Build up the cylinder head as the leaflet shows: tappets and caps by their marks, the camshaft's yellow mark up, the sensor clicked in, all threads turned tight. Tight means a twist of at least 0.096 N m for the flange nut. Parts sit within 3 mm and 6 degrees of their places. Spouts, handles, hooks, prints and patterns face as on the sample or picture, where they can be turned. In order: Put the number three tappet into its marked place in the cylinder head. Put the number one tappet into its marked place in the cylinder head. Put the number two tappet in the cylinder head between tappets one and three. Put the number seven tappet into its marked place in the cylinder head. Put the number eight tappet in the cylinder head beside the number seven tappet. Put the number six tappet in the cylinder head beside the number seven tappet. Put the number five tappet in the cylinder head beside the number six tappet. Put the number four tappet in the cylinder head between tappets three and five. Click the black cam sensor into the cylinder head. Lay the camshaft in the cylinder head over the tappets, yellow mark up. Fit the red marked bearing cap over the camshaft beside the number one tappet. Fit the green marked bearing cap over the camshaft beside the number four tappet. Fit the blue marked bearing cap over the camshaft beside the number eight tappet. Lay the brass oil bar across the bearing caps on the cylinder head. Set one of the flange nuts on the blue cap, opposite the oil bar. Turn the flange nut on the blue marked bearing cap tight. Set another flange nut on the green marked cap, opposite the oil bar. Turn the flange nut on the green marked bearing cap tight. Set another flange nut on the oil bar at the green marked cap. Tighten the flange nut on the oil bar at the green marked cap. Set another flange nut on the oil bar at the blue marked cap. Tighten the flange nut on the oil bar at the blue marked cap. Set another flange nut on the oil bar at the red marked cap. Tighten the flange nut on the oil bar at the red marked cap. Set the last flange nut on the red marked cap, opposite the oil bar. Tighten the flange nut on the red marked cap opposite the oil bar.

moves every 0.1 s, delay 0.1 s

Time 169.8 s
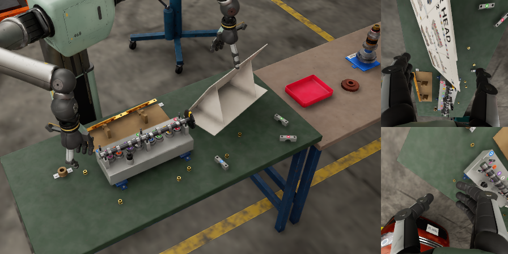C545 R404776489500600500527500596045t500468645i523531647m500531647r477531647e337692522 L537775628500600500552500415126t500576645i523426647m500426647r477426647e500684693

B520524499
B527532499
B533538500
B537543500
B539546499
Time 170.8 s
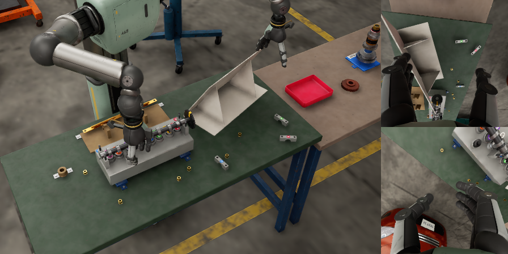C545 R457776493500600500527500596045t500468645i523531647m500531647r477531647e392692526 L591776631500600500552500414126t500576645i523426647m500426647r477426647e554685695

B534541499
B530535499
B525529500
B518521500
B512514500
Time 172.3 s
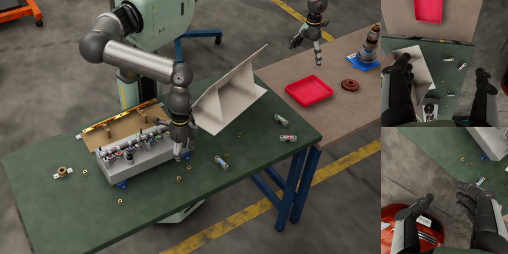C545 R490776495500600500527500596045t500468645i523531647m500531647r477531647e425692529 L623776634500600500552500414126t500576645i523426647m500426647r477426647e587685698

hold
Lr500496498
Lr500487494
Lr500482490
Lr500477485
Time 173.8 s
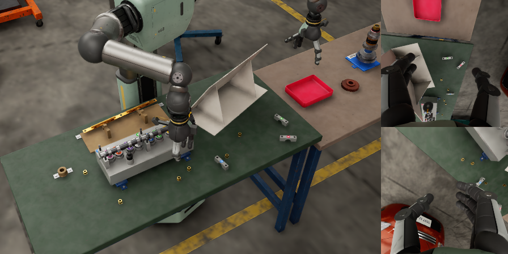C545 R489776496500600500527500596045t500468645i523531647m500531647r477531647e424692529 L622774630500600500553500415113t500567645i523436647m500436647r477397629e586684695

L490540466500484500500t500493500i500504500m500504500e511528468
L489545464500479500500t500494500i500504500m500504500e511534465
L489546464499476500500t500499500e507533462
L489546464499473500500t500489502i500514501m500514501r500503502e502531459
L488546464499470500500t500502499i500501500m500501500r500501500e499534457
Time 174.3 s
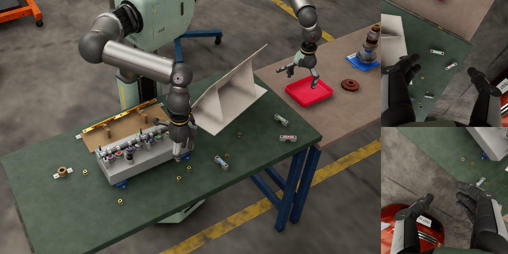C545 R489776495500600500527500596045t500468645i523531647m500531647r477531647e424692529 L617797610500600501580501439097t500558646i523444647m500444647r477397629e591697678

L488547462499470500500t500500499i500500499m500500499r500499499
L489547462499470499500t500497499i500502499m500502499r500499499
L489547463500472499500t500480500i500515500m500515500r500503503
L489546463499474500500t500499499i500498500m500498500r500499500
L490544467499479500500r500499499
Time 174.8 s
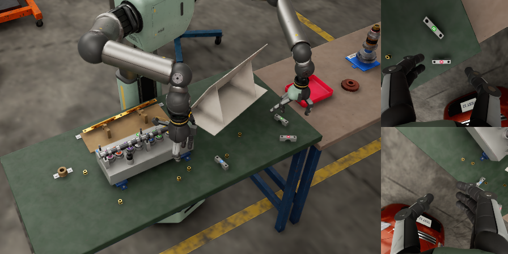C545 R489776495500600500527500596045t500468645i523531647m500531647r477531647e424692529 L610824589500600501600500490075t500548646i523455647m500455647r477399631e587718655

L492541474499484499500
L495532483499490499500r500499499
L498520493499496499500t500502500r500498498
L499510499
L500504502500499500500r500496497
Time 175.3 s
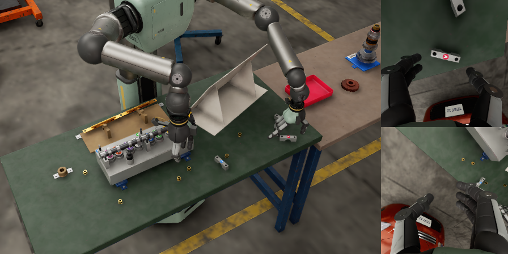C545 R489776495500600500527500596045t500468645i523531647m500531647r477531647e424692529 L607842578500600500599500512091t500555645i523446647m500446647r477400632e576736639

L500501502
Lr500497497
Lr500499499
hold
hold
hold
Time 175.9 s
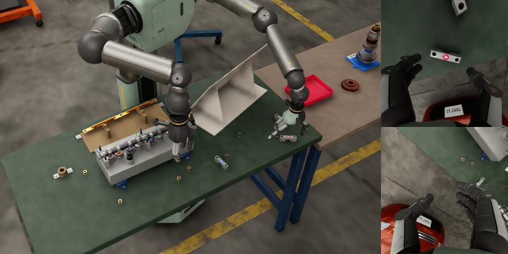C545 R489776495500600500527500596045t500468645i523531647m500531647r477531647e424692529 L607842578500600500599500513092t500556645i523446647m500446647r477397629e575737638

hold
L500499504
L500499505
hold
hold
hold
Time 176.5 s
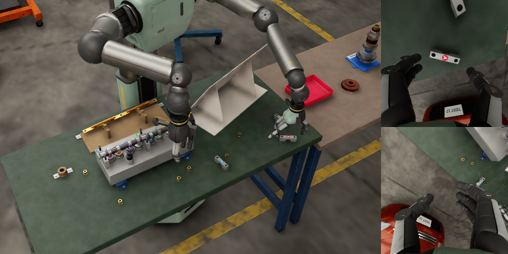C545 R489776495500600500527500596045t500468645i523531647m500531647r477531647e424692529 L608842579500600500599500513092t500556645i523446647m500446647r477397629e576737639

L498507505
L498516507499501500500
L499521506
L499518504
L498511503
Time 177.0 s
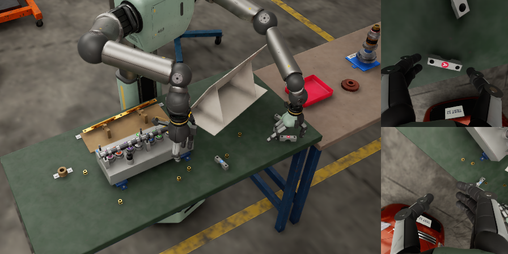C545 R489776495500600500527500596045t500468645i523531647m500531647r477531647e424692529 L607850580500600500599500512092t500556645i523446647m500446647r477397629e575740639

hold
hold
hold
Lt500496500i500503500m500503500
Lt500493500i500507500m500507500
Lt500490500i500510500m500510500
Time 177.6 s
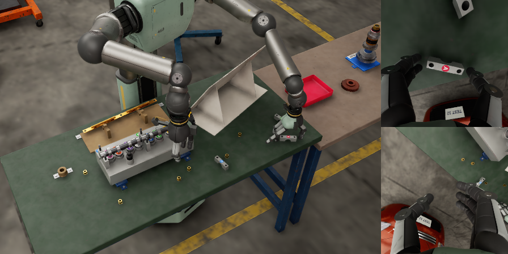C545 R489776495500600500527500596045t500468645i523531647m500531647r477531647e424692529 L607851580500600500599500512089t500554645i523447647m500447647r477397629e574743639

Lt500490500i500511500m500511500
Lt500492500i500512500m500512500
Lt500494500i500512500m500512500
Lt500494500i500511500m500511500
Lt500506500i500499500m500505500
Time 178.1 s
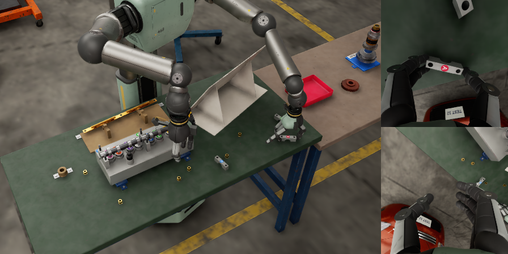C545 R489776495500600500527500596045t500468645i523531647m500531647r477531647e424692529 L607851580500600500599500512063t500545645i523462647m500464647r477397629e574743639

Lt500501500i500501500m500500499
Lt500495499i500503499m500501499r500502502
Lt500491499i500507499m500504499r500506505
Lt500489499i500508499m500506499
Lt500491500r500506505
Lt500490500i500510499m500506500r500506505
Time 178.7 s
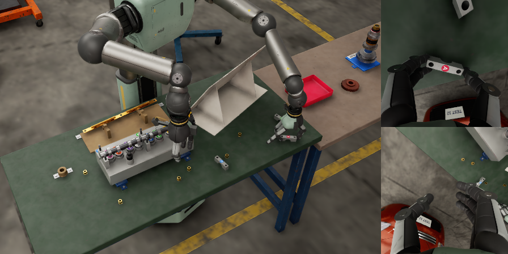C545 R489776495500600500527500596045t500468645i523531647m500531647r477531647e424692529 L607851580500600500599500512059t500544645i523463647m500467646r477402633e574743639

Lr500506505
Lr500507505
Lm500506499
L499495502
L499487502r500503502
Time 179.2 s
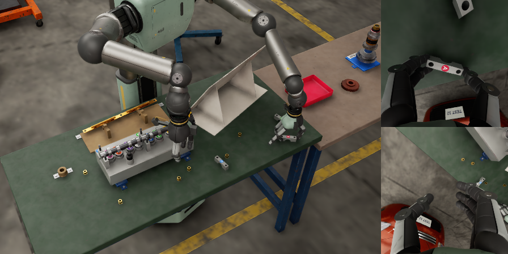C545 R489776495500600500527500596045t500468645i523531647m500531647r477531647e424692529 L607851580500600500599500512058t500544645i523463647m500468646r477410639e574743639

L500483502500496500500m500505499r500504502
L500486503500489500500
L499489503500483500500
L499489503500478500500r500503502
L499488502500480501500r500504502
